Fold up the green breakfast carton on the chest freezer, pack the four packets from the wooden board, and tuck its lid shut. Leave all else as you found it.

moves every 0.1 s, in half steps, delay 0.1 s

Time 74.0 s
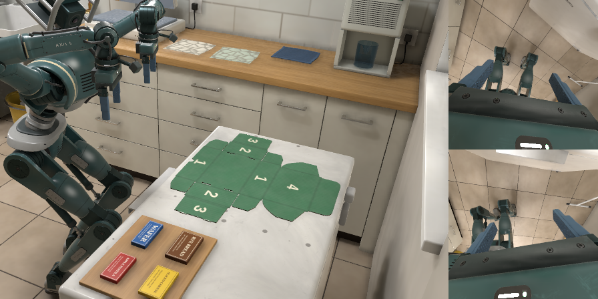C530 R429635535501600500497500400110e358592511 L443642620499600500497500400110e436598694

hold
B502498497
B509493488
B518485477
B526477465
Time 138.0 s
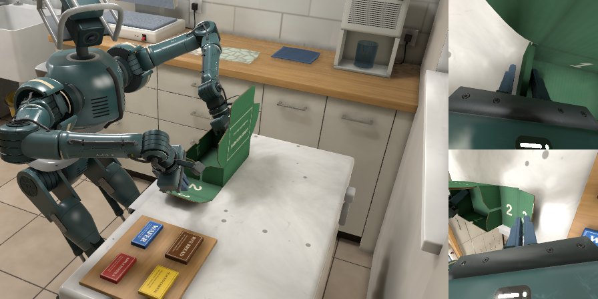C530 R486666485531581550488555417001e396622459 L526681565550584477459500409029e493608648

R494562466520542504500
R498562480512524502500
R499550494
R500528500
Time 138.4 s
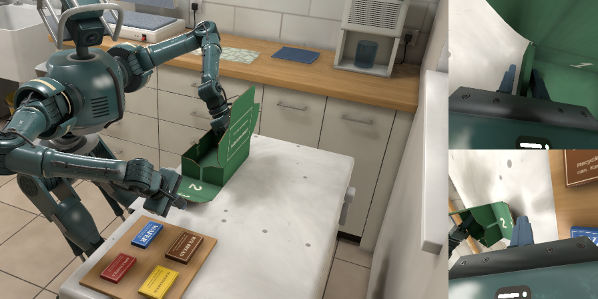C530 R485676479542576550468564430000e388628456 L526681565550584477459500409029e493608648

hold
hold
hold
R505502509 L498498499500500500479
R510506519 L500494497
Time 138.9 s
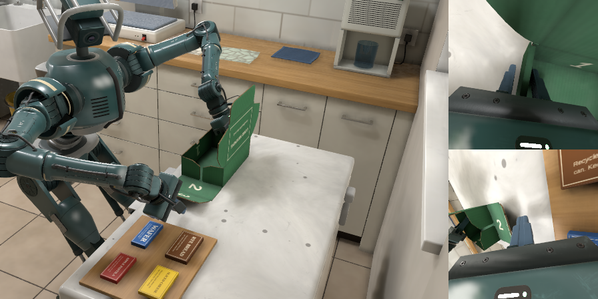C530 R485680479542576550468564430000e388629456 L526681565550584477459500409029e493608648

R512508523
R511504522 L500498500
R513482529500502497500
R516460537498504496500
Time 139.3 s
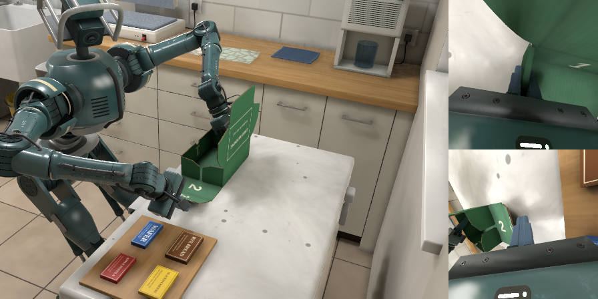C530 R488681483542576550468564430000e390629456 L526680565550584477459500409009e493608648

R517460540495504496500e506474505
R517470540494504498512e515472507
R516460537493504496500e512470507
R518442538494506495522e511466509
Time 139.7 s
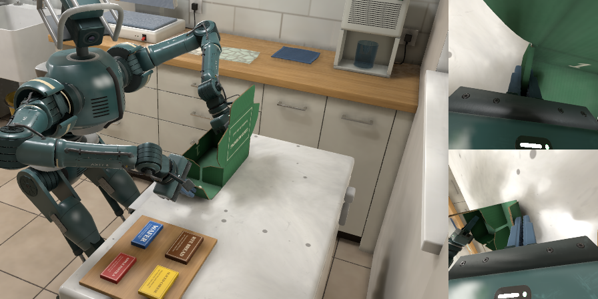C530 R491674490545576547467563429004e392624457 L525680565550584477459500409009e493608648

R523436547492506494500
R527442558488508493519
R532456568485508493500
R533472574487508494520e541446532
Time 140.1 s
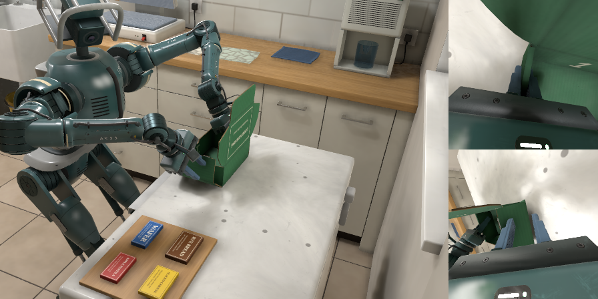C530 R496660502551577537466558426039e395616460 L525680565549584477459499409009e493607648

R534492575488508493500
R531508569488508493516
R522520555486508491500
R516528537485508493504
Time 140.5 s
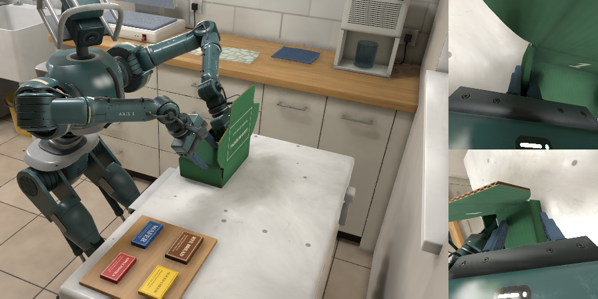C530 R503659517557578527465553423064e405606467 L525680565550584477459500409009e493608648

R509532520481506495500
R504530511480506496500e528490520
R502520504486504499500
hold
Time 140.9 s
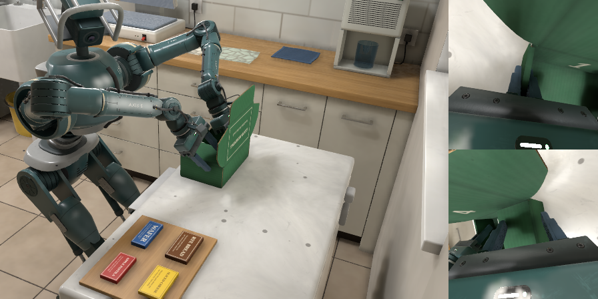C530 R505665521561578514463544418067e411601473 L525680565550584477459500409009e493607648

hold
hold
R500512503485502503490
R501522506468504507483
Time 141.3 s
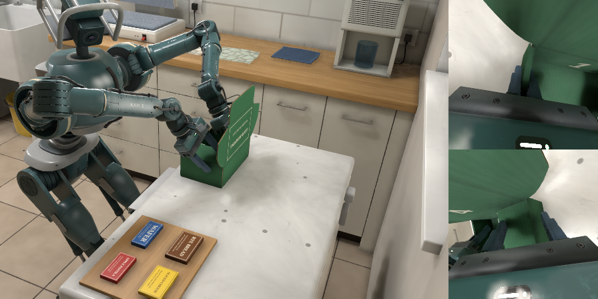C530 R505665521561578513463543418067e412601473 L525680565550584477459500409009e493607648

R500526503461502509500
R498526496463502511486
R496526492467500512500
R497526495470500514490
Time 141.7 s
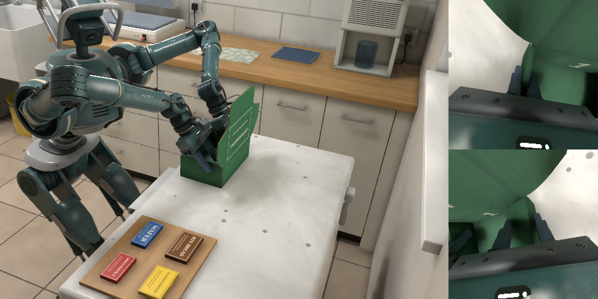C530 R505671521556582490459517410042e420596482 L525680565550584477459500409009e493607648

R499526489477500512492e529508521
R503526490485500509490e522518508
R506524487492500504489e514520499
R504520485496500502480
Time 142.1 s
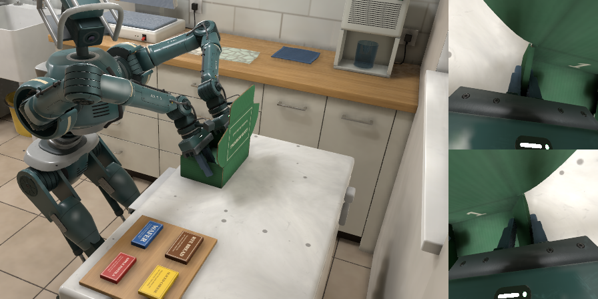C530 R505675519550584477458500409026e426597487 L525680565550584477459500409009e493607648

R501518486
R500520487e501518486 L498500499500502500516
R500518490
R501522493 L498496499500502500514
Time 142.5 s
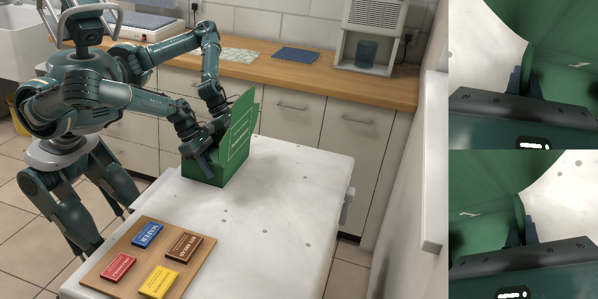C530 R505677518550584478459500409009e426599485 L525680565550584477459500409017e493608648

R501530493 L488478505
R499538494 L473454511500500500503e482470519
R499542494 L461430519500502500500e473460532
R500542497e514528493 L458420525502506501500e470462546
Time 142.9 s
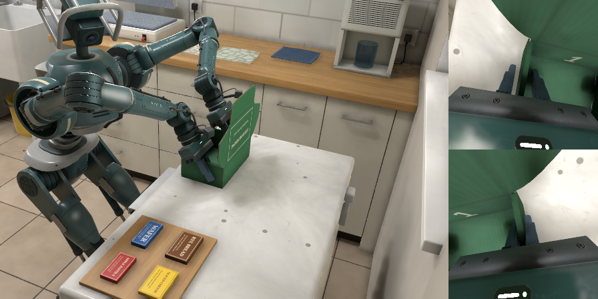C530 R505680517550583477459500409009e427601485 L521674567550584477458500409030e491605650

R498540499 L476436535502518501500
R498542496499500504500 L501462540502530501500
R498540496496500505500 L520482542500536503500
R498538496493500505500 L525490539500538503503
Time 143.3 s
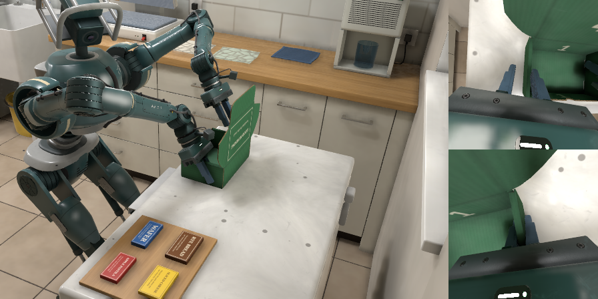C530 R505681517549584477459499409009e428603484 L517662575545584470445500416030e486601663

R499534494491500505500 L526494534502538501500
R498534493488502505503 L526498532500538500504
R499532492485502506500 L527498527500538500500
R498532490482502506511 L527500524499540502500e490526531
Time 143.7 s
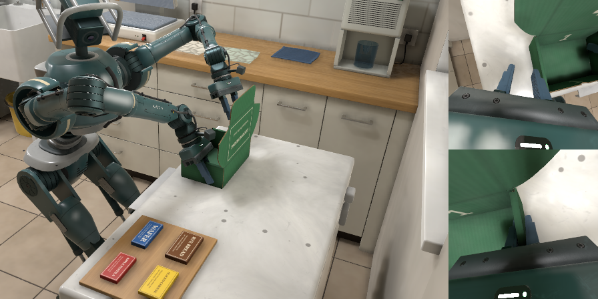C530 R505681517548584476459497409010e428603485 L521660581536584460427499432034e483609676

R499530492482502506500 L527500517502540501500
R501528493483502504509 L528502513502538501500
R503528497487502500500 L528504510500538500500
R504524498493504496500 L528506507500538500500
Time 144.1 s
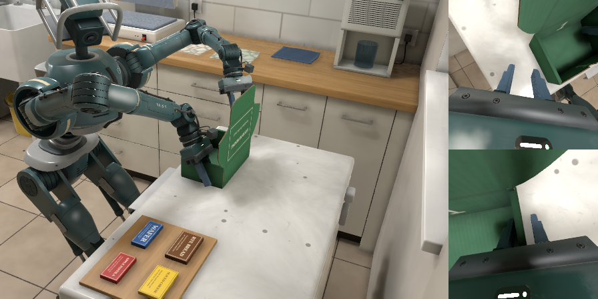C530 R504682516543584468460486409030e430603488 L527660586521584451409498458034e483614680

R505506504510504490500 L529506503500538500500
R506488508524504483500 L528506500502538501500
R507484504517502486500 L527506499502538501500
L525504495500538500500
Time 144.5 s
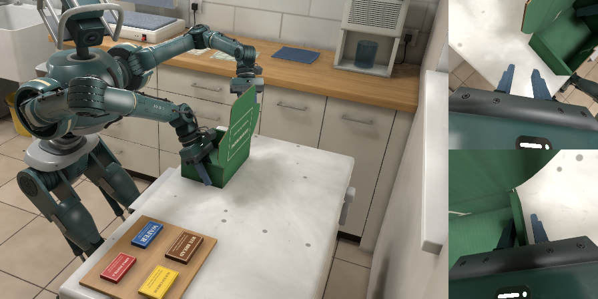C530 R504681517547585476458498409030e428603485 L533661587506584447401497484034e485618678

L525506495500538500500e525504461
R500498500500502497500 L527508496500538500500e526506456
L527508496500538500500e525506451
R500500500 L525508495500538500500
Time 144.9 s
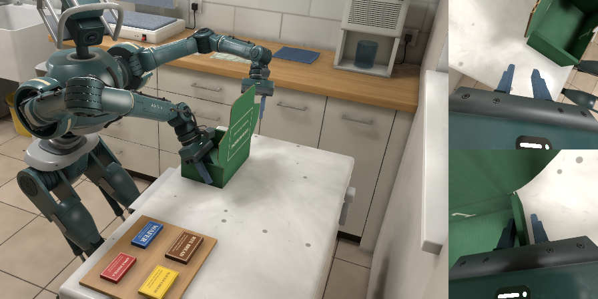C530 R505680517549584477458499409030e427603483 L538662586491584447401496512034e491620670

L525506495500536500500
L522506495500532500500
L518506497500526500500
L511504499500518500500
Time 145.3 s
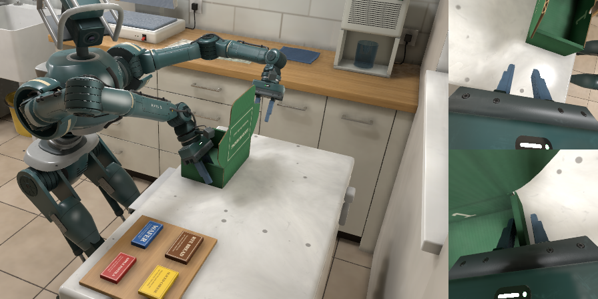C530 R505679517549584477458499409030e427603483 L543663585477584450407496536034e495622659

L506502499
L503502500500502500500
hold
hold
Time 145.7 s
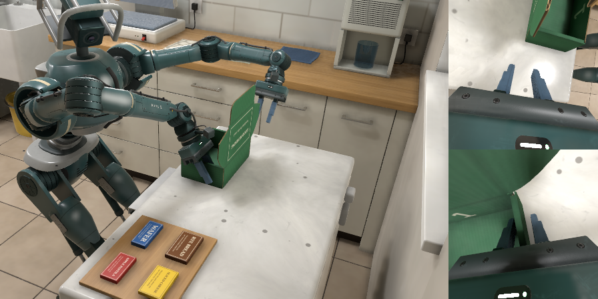C530 R505679517550584477458499409030e427603483 L544663585474584452409496541034e497623654

R484474507e486478501
R467446515500500500504e470462499
R450420513502504501500e455454494
R442416504503512503522e446456490
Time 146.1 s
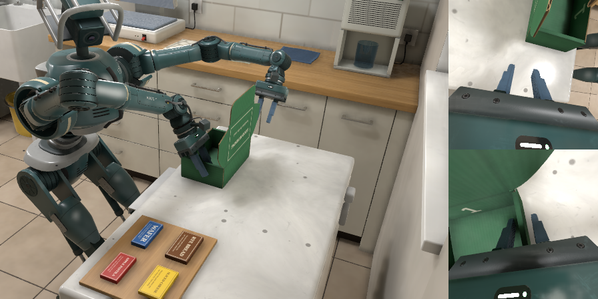C530 R500672519550584477458500409034e424599483 L544663584474584452409496541034e497623654

R441434467507530504500e441468480
R446464430513546506524e445488470
R458488406515556507500e453502466
R469498402515558507512e463510469
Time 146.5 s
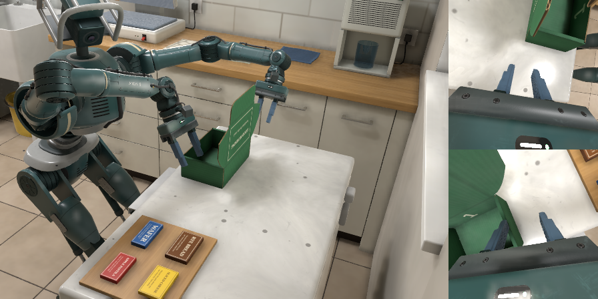C530 R489661510541587472437504422065e412593479 L544663584474584452409496541034e497623654

R480502401515558507500e473514476
R490504399515558507500e483522476
R500508396513558506500e497538472
R506512396513556506500
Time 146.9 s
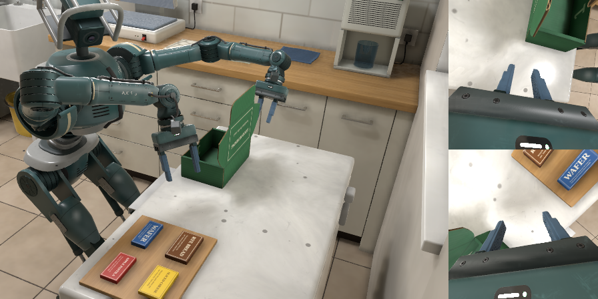C530 R485661489524592468411508455073e406596474 L544663584474584452409496541034e497623654

R510514394513556506500
R513512396513558506500
R514512398513558506500e528538494
R513512399513556506500e535542498
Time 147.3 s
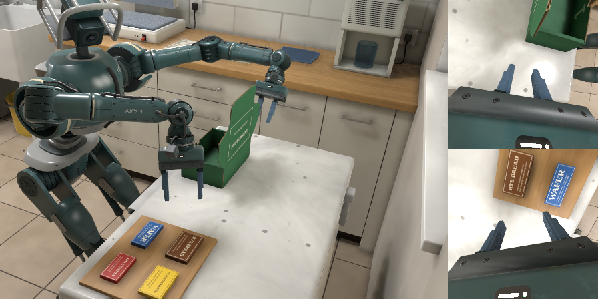C530 R487664467507596472400506496073e409603470 L544663584474584452409496541034e497623654

R510516400515554504500e543538504
R512520406512550505500
R508532434507536504500
R505540465504520501500
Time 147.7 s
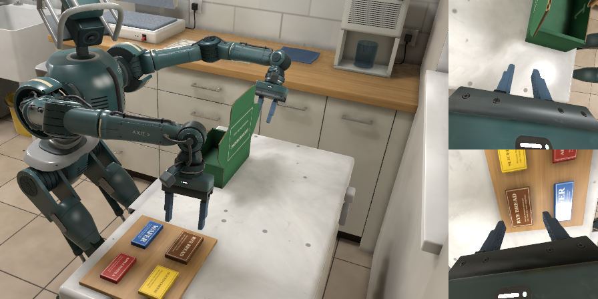C530 R489668447494598482406500533073e417612471 L544663584474584452409496541034e497623654

R503528487
hold
hold
R500500500
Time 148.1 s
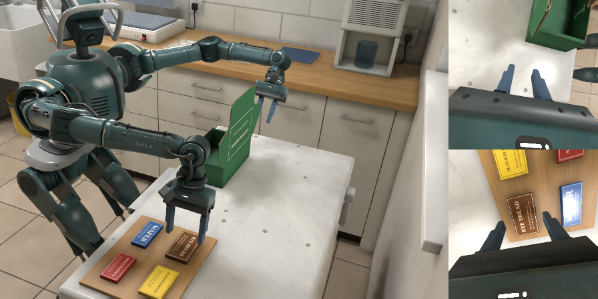C530 R489672445493598484408500538073e421616471 L544663584474584452409496541034e497623654

R500502500
R500514500
R500528503500500500495
R500536503
R499536502500500500495
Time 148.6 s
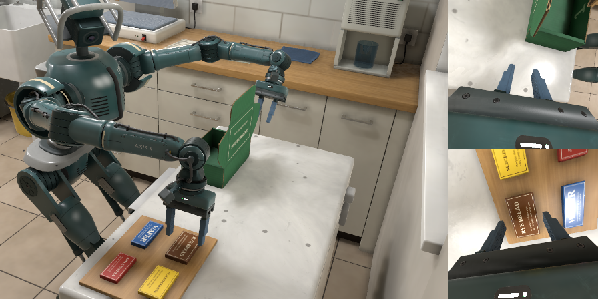C530 R489675445493598484408500538070e420617471 L544663584474584452409496541034e497623654

R500526500500500500496
R500516500
R500508500
hold
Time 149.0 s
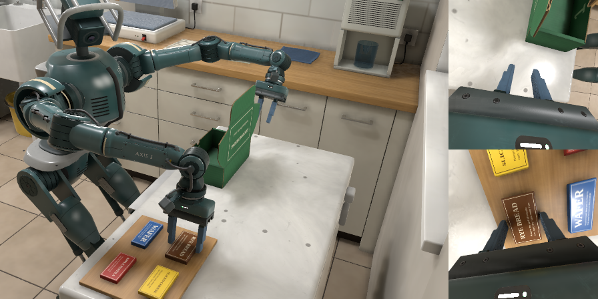C530 R490680445493598484408500538064e420620470 L544663584474584452409496541034e497623654

hold
R500500500500500500495
hold
R500500500500500500495
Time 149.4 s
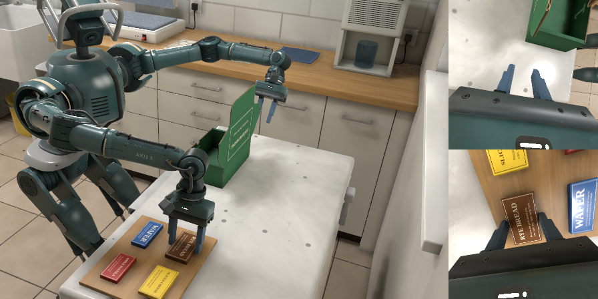C530 R489681445493598484408500538059e420620470 L544663584474584452409496541034e497623654

hold
R500498500
R500488500
R500474500
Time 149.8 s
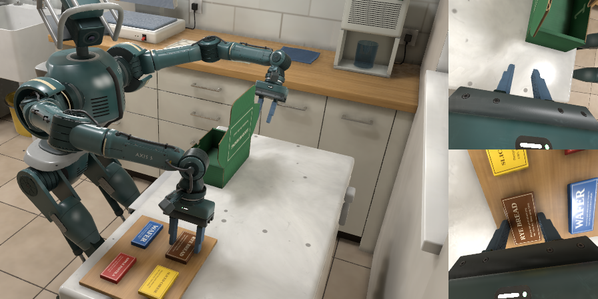C530 R489681445493598484408500538056e420620470 L544663584474584452409496541034e497623654

R500460500
R500452500e501476508
R502466501
hold
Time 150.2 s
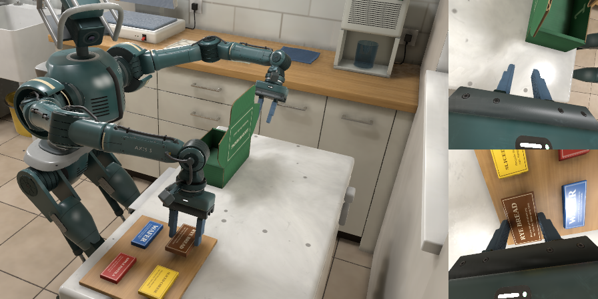C530 R489675445493598484408500538056e420617471 L544663584474584452409496541034e497623654

R500500500
hold
R499494502
R501468506500496500500
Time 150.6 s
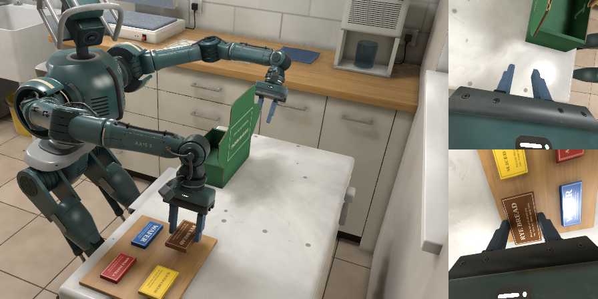C530 R489672445493598484408500538056e420616471 L544663584474584452409496541034e497623654

R499442517500490500500
R495444547500470500500
R492466576500450500500
R489484592500440500500e462472489
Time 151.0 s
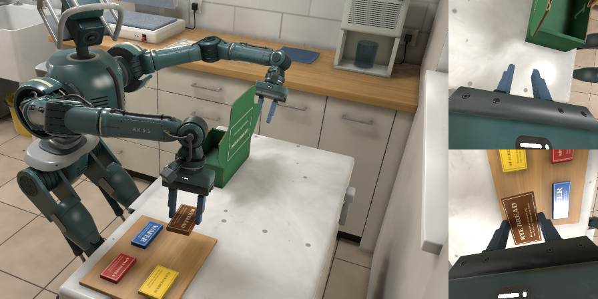C530 R489664449495598483404500529056e418612471 L544663584474584452409496541034e497623654

R489490595500438500500e469476493
R488494596502438501500e477484494
R490496598502438501500e484488497
R491496599502438501500e492490501
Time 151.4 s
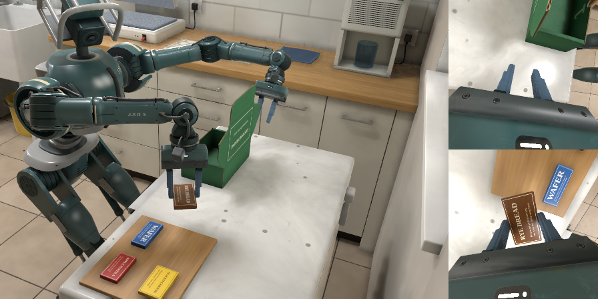C530 R487661472503598482402500479056e411607469 L544663584474584452409496541034e497623654

R494494601502438501500e501490506
R501496609502440501500e514492511
R510496617502442501500e529490521
R522496622502450501500e546488535
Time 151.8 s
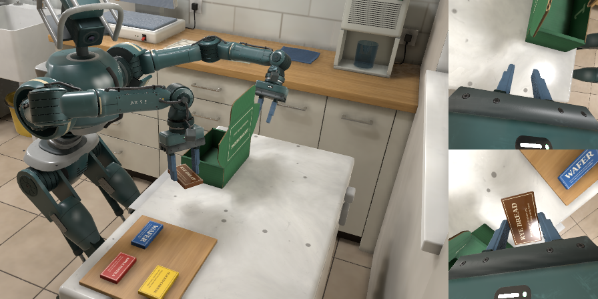C530 R486660494510598485421499439056e411605471 L544663584474584452409496541034e497623654

R535498622502458501500e559488548
R547500619500468500500e570492560
R555498615501476498500e573496568
R558498612501480498500e571500577
